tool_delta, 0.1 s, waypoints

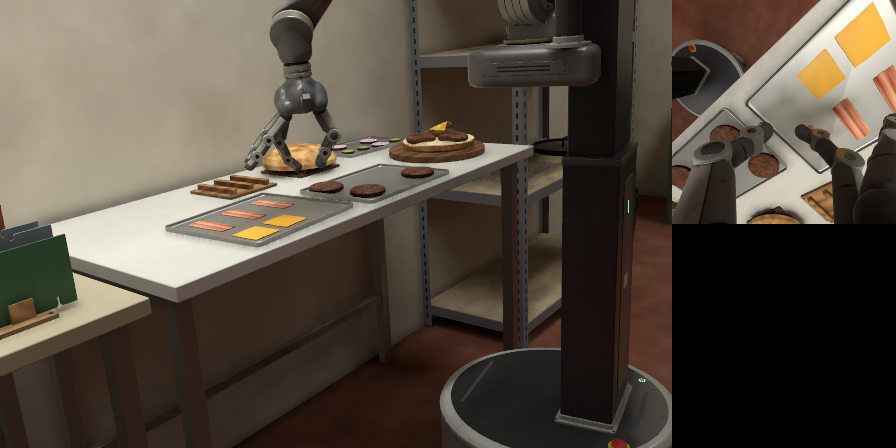R -83 285 1507, 3 100 1, -99 3 -12, 29, tips 0 -27 176, 30 125 157, 0 25 178, -30 125 157. Base. Camera 1252, -2 28 96, 100 8 0

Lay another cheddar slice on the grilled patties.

R558541516496502506501t500499500i500500500m500501500r500500500
